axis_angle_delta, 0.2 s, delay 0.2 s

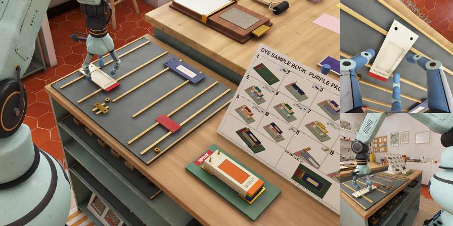R 451 262 41, 0 0 -100, 100 1 0, 70, tips 0 -61 147, 29 17 147, -29 17 147. Base. Camera -174 -638 880, 53 48 -70, 70 -72 3

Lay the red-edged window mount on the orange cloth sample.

position: 0.0 0.0 -1.6; rotation: 0.54 -0.84 0.06 0.1; gripper: 7.0; thumb: 0.0 0.0 0.0; index: 0.0 0.0 0.0; middle: 0.0 0.0 0.0
base: 0.0 0.0 0.0
